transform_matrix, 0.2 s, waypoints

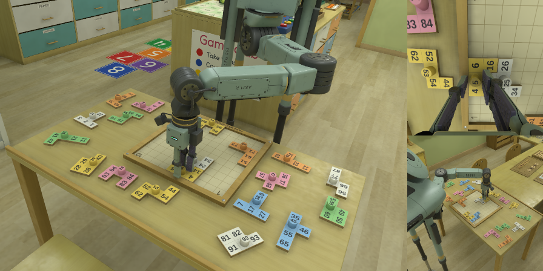R 758 -66 33, 0 0 -100, -98 18 0, 31. Base. Camera 1390 178 603, -79 -24 -56, -34 94 8
matrix: -0.182 -0.983 0.000 0.758 -0.983 0.182 -0.002 -0.066 0.002 0.000 -1.000 0.033; gripper: 0.031
base: 0.000 0.000 0.000

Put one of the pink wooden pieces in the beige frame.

matrix: -0.182 -0.983 0.000 0.758 -0.983 0.182 -0.003 -0.066 0.003 -0.001 -1.000 0.034; gripper: 0.040
